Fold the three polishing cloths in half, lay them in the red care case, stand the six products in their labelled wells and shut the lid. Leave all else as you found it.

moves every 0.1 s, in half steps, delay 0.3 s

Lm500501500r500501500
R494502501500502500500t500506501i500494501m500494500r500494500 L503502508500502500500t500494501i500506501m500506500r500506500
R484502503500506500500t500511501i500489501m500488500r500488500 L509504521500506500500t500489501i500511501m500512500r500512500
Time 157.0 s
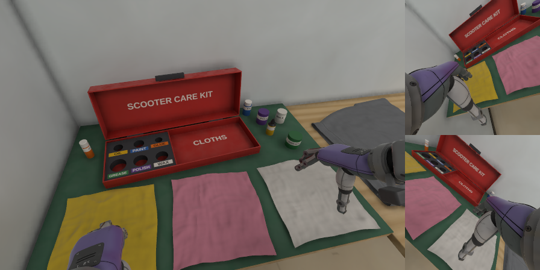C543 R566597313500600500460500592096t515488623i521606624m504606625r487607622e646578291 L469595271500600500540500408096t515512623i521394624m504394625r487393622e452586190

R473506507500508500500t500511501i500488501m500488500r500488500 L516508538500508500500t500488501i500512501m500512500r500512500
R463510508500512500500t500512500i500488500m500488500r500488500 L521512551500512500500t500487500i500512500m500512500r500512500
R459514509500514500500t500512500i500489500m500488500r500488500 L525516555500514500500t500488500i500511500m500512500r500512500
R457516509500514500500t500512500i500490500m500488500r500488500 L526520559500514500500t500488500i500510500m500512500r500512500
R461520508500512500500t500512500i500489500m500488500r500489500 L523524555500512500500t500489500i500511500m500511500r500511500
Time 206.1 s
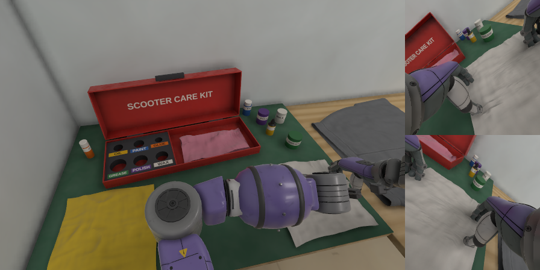C543 R606634337500600500480499598047t515516624i521576625m504579625r488575622e679589279 L559633328500600501520501402062t515492625i521415625m504414625r487414622e489587290

Ri500501500r500499500 Lt500501499
Rt500502500
Rt501512499i500495500m500496500 Lt500495500i500505500m500505500r500505500
Rt502527494i500487497m501491498 Lt500494501
Rt504542486i500478494m501487497r500499500 Li500505500r500505500
Rt505542483i499478493m500486496r500496500 L500510502t500494500i500505500m500505500r500505500
Rt503524489i499484495m500487497r500493500 Lt500495500i500505500m500505500r500505500
R502504500i499485495m500489498r500493500 L500508500t500499500i500505500m500505500r500505500
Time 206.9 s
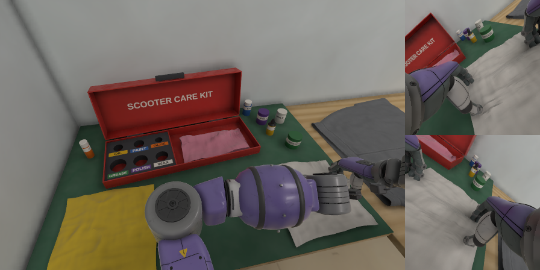C543 R606634337500600500480500598036t515521624i521571625m504573624r488572622e679589279 L559633328500600501520501402060t515492624i521418625m504415625r487418622e489587290

R502506500t503518491i500483494m500490498r500494500 Li500505500m500505500r500505500
R502508500t503519490i500481494m500489498r500495500 Lt500499500i500505500m500501500r500506500
Rt503520489i500481493m501489497r500496500 Lt500499500i500505500r500506500
Rt503522488i500479492m501488496r500496500 Li500505500r500506500
Rt503523487m501487496r500496500 Li500506500r500506500
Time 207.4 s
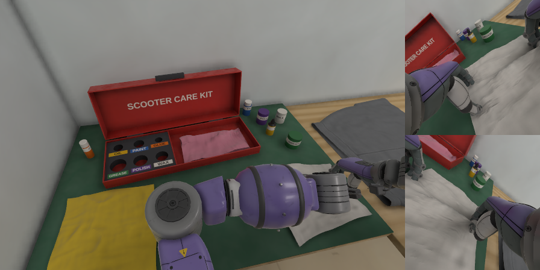C543 R606634338500600501480499598000t517548617i520560623m504562623r488563622e679589279 L559633328500600501520501402057t515493624i521425625m504417625r487425622e489587290

L500510498r500506500
Rt503524486i494481492m500487496r500497500 Lt501491500i500506499m500502500r500496500
Lt502473497i499515496m500507499
Rt503525485m500487495r500497500 L500508498t503456490i499525492m500512497
Rt503525485m500486495 Lt504452485i499524491m500515496r500501500
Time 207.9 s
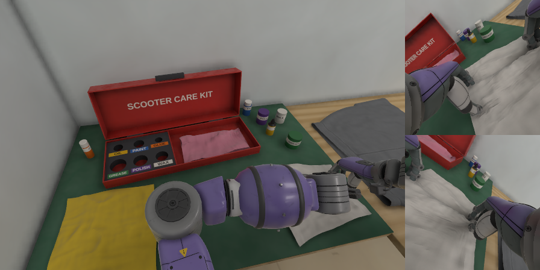C543 R606634338500600502480498598000t518548618i527556623m505559624r488557622e679589278 L559633328500600502520502402055t515493624i521428626m504418625r487435622e489587290

R502510498 Lt504465485i500518493m500515497r500507500
Rt505524486 L502504500t503477489i500517494m500512498r500510500
Ri491484493m501485494r500498500 L502504500i497518493m500509499r500509500
R504510497 L500506500t503476488i496521492m500508499r500508499
Rt506524485i492482491 L498508500t504475487i498523491m500507499r500506499
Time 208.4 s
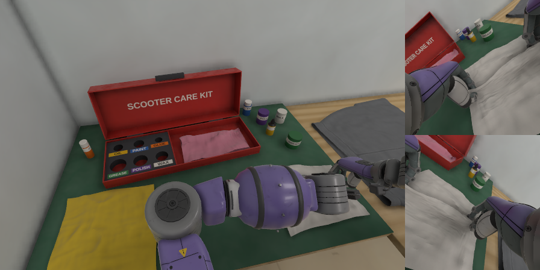C543 R606634338500600502480498598000t515550618i529553623m504559624r488554622e679589279 L559634328500600501520501402004t517460619i522447621m504434622r487433622e489587290

Ri495479490m502484494r500498499 Lt504472485i496524490m501507499r500506500
R506510499 Lt505470484i497525489m501507499r500506500
Lt505468483i497526488m500507499r500505500
Rt508526484 Lt505466482i497527487m500507498r500505500
Ri497479489m502484493r500499500 Lt506463480i497527485m500507497r500504500
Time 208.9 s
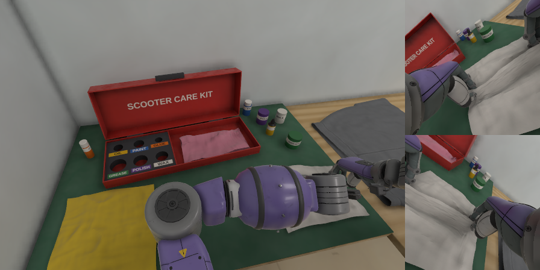C543 R605634338499600502479498598000t512550618i524555624m503559625r487552622e679589279 L559634328500600502520502402000t515461621i522449624m504445621r487445622e489587290

Lm501508497
Ri497478489 Lt506462479
Rr500499500 Lt506462479
Lm500508496
hold
